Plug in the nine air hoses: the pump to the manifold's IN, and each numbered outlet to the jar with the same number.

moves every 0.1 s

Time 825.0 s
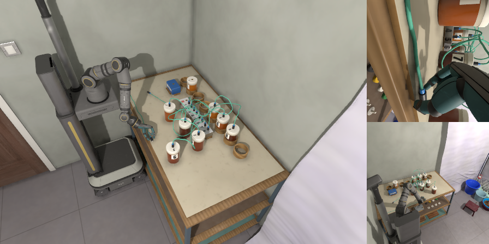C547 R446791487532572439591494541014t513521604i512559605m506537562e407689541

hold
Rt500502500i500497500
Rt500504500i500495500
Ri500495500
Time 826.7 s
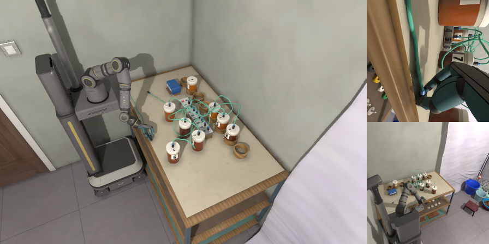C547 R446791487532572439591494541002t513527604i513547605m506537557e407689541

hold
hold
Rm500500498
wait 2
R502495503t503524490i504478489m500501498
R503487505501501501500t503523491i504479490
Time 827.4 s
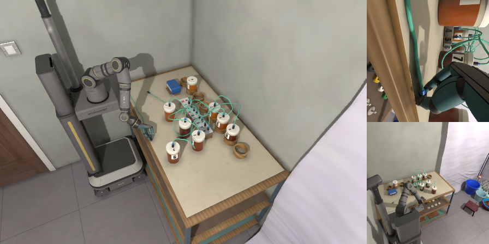C547 R446791488532572439591494541003t512528604i514548605m506538553e407688541

R506473510503503501500t503522491
R507461515504505502500t502517494i502484493
R510452522507507503500t501511496i501490496
R513447529508509504500t501509497i501492497
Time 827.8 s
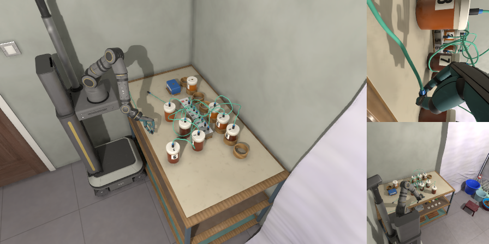C547 R449778493527576441594494535003t512528604i513548605m506538553e399677547

R515444532510510504500t502511497i502490497
R515443534510510504500t502510498i502490497
R515443534511510503500
R515444534511510503500
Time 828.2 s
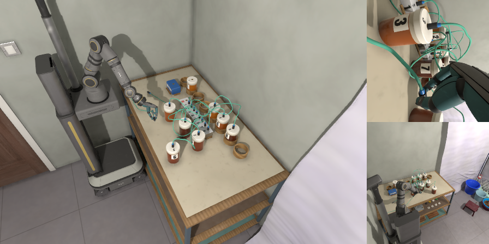C547 R454758505517584448597494522004t513528605i514549606m506538553e380662552

R515447533510510503500t501512496i501488495
R514449531509510503500t501511497i501489496
R515450530510510502500
R516448532511510502500t502510497i502490497
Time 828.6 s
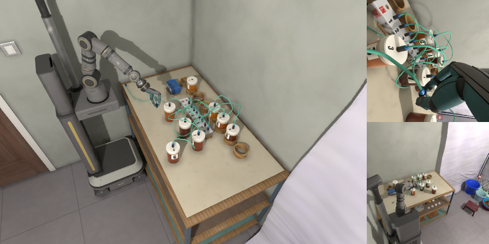C547 R458740516509590457599495510003t512527605i513549606m506538553e366657552

R520454537513511501500
R526463542515512500500
R533478543516513499500
R538492542517514498500t502511497i501488496
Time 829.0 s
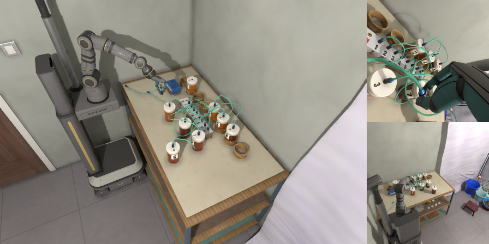C547 R467728531503596473600495494003t513528605i514549606m506538553e365657553

R541503542518514497500t502513496i502486495e533509502
R542508542518514495500t502515495i502484494
R542510542518513494500t503517494i503483493
R542510542517513493500t503519492i503481491
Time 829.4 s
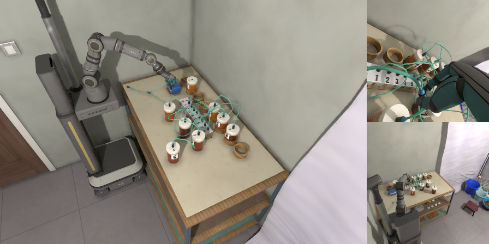C547 R481731546505600493597493476003t512528605i513548606m506538553e377661555

R542510542517513492500t503521492i504480491
R542510542517513492500
R542510542516513491500
R542510542516513490500
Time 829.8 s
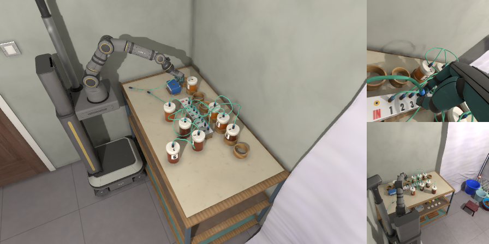C547 R496734562514598511591491460003t512528604i513548605m506538553e388667559

R541510543516513489500
R541511543516513488500
R538513540515513488500
R534515535514514488500
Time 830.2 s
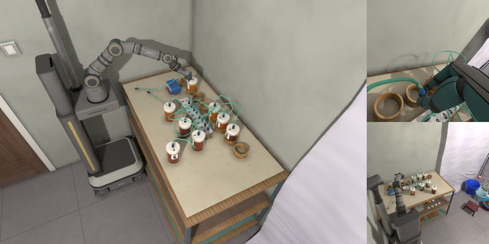C547 R510738577530592526582489444003t512528604i513548605m506538553e398676568

R522521523513515489500
R508529509513517491500
R494536495513518493500t505520492i504482492
R486539485513518494500t504514495i502487495
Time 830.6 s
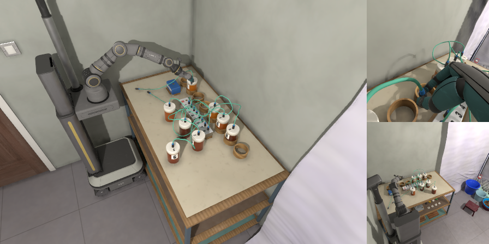C547 R513749580544584532568492427003t512528604i513548605m506538553e400684578

R482540481512518494500t504510497i502492497
R481540480511518494500
R482536482510517494500
R485531484508514495500t502509497i501490497
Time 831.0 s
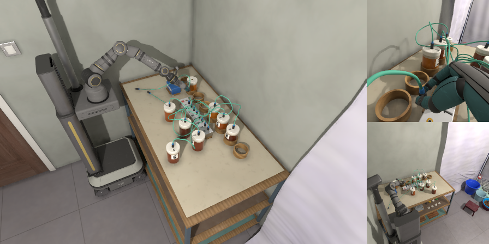C547 R507762574557575533551499414003t514528604i514549606m506538553e398689589

R489523488506511496500
R492516492504508497500
R496509496502505498500
R498505498
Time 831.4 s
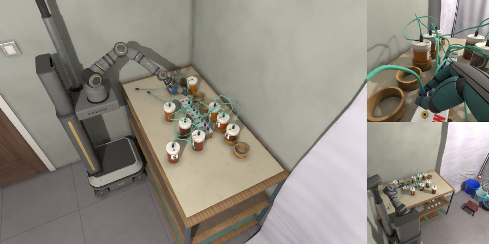C547 R505767571562572531543501410003t514528604i513549606m506538553e397695595

hold
R500500499
hold
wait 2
Rt500509497
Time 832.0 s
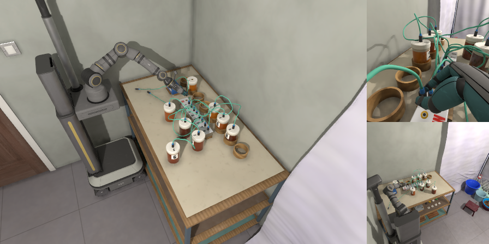C547 R505767571562572531543501410003t514528604i513549606m506538553e397696595

hold
R500503500500502499500
R499505500501504497500
R498510500501507495500
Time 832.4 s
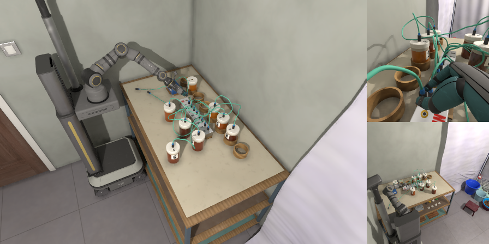C547 R505768571565571529541501409003t513528604i513549606m506538553e397697596

R498512500501510493500
R498514501500511493500
R499513501500510493500
R499512501500507495500
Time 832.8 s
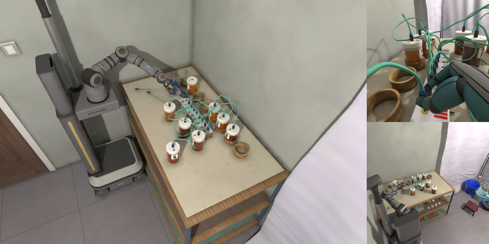C547 R504773571573565521529498404003t513528604i513549606m506538553e394709604

R499512500500504496500
R499511500
R500509500
R500506500
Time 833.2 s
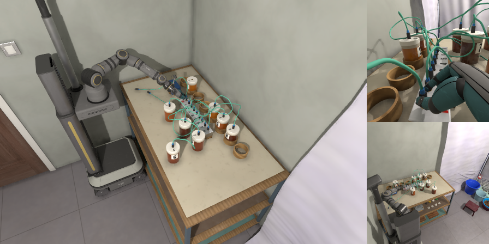C547 R504776571575563520527498404003t513528604i513549606m506538553e392716606

R501504499
R500504499
hold
R500503500t501511497i502488496
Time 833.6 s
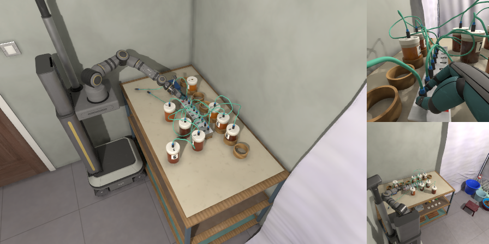C547 R504777571575563520527498404003t513528604i513549606m506538553e393717606

Rt501513496i502486495
Rt501515495i503484493
Rt501517494i503482492
Rt502519493i504481491
Rt502520493i502480491
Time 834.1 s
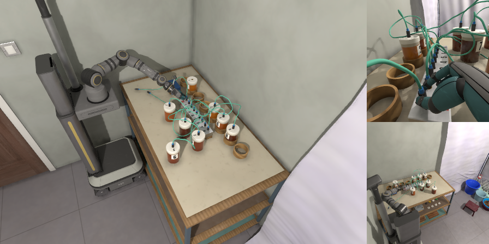C547 R504778571575563520527498404002t513528604i518547605m506538553e393717606

Rt502520492i499481491
hold
hold
hold
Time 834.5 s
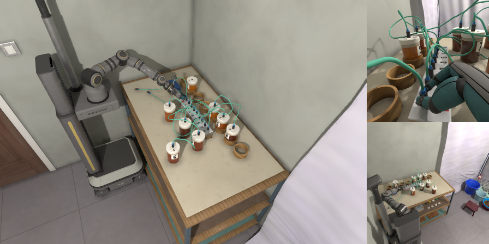C547 R504777571575563520527498404002t513528604i514547605m506538553e393717606

hold
R501501499500500502500t503523491i504479490
R501501499500500504500t503524490i504477489
R502502499500500505500t503525489
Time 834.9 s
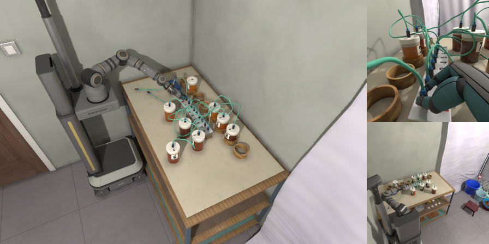C547 R505777571574564520527498404002t513528604i514547605m506538553e393716605

R502503500500501505500i504477488
hold
R500504500
hold
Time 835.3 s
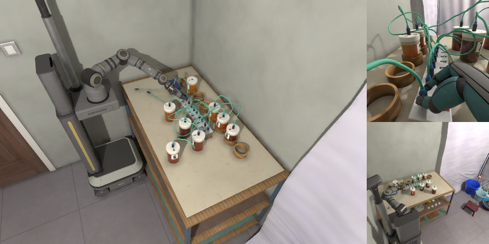C547 R505778571572567519527499404002t513528604i515547605m506538553e395714604

hold
hold
hold
R500502499500500500500t503526488i504475487
R500502498500500499500t503527487i504474486
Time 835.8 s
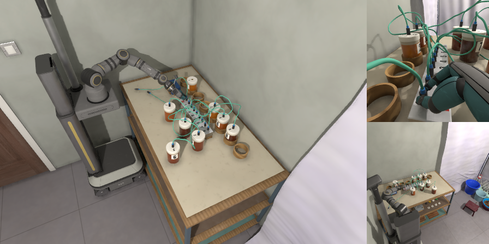C547 R505778571572567519527499404002t513529604i515547605m506538553e394714604

Rt503528487
R501503499501500499500
R500503500
R500504500
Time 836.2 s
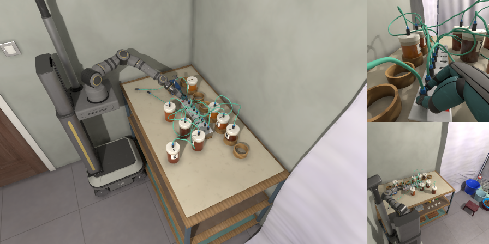C547 R505778571573565520527499404002t513529604i514547605m506538553e394715604

R499504500
R499505499
R499505498
R500506498
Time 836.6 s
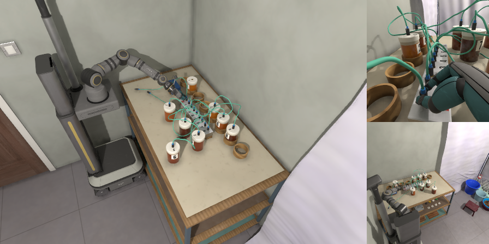C547 R505778571573565520527499404002t514529604i514547605m506538553e394715605

R501506499
R501506500
hold
hold
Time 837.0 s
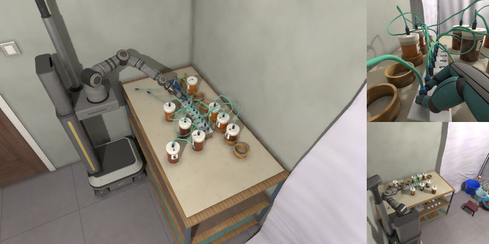C547 R505779571573565520527499404002t515529604i514547605m506538553e394716604

R500502500t501521491i503479490
R500500499500500500500t500508498i501493498
Rt500499500i500501500
R500499499t500499500
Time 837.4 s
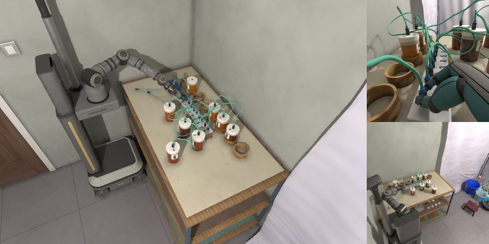C547 R505778571573565520527499404003t515528604i514549606m506538553e394715605

R500497500t500498500i499501500
R499493500t500498500i500502500
R499490500t500496500i500505500m500500501
R498489499t499496500i499505500m500501503
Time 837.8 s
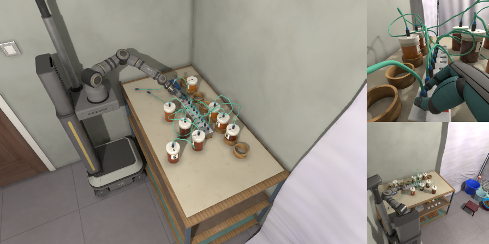C547 R504777571573565520527499404007t515525604i514551606m506538553e394714605

R499492499t499498500m500498506
Rt499500500m500498506
Rt499501500m500499504
Rt499503500i500495500m499500505
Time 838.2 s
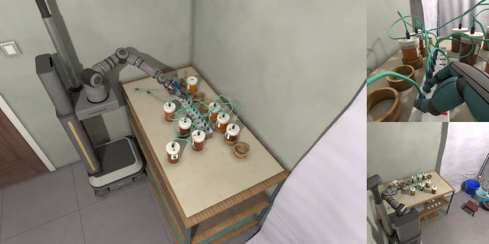C547 R504775571573565520527499404010t514523604i513555606m506536559e393712605

Rt499505500i500493500
R500500500t499505500i500493499
Rt500505500i501492499m500500501
Rt500505500i501493500
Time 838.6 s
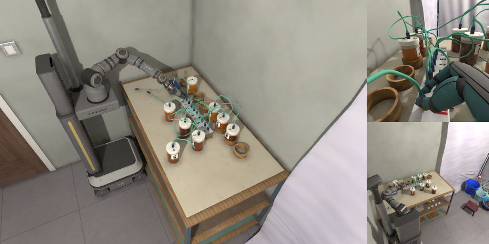C547 R504775571573565520527499404002t513528605i513548605m505537563e393712605

Rt500503500i501496500
Rt501509497i502492497m500500499
Rt502518492i503483491m500500497
Rt503525488i505477487
